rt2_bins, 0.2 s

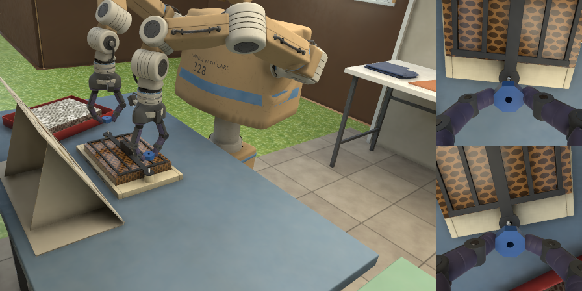R 403 -161 98, 0 0 -100, 91 -42 0, 22, tips 0 -19 145, 0 20 146. L 451 97 98, 0 -1 -100, -100 4 0, 22, tips 0 19 146, 0 -19 146. Base. Camera 999 759 570, -70 -56 -45, -66 75 9

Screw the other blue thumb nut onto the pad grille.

0 127 128 116 128 128 128 241 128 128 128 128 128 128 128 129 117 128 128 128 240 128 128 128 128 128 128 128 128 128
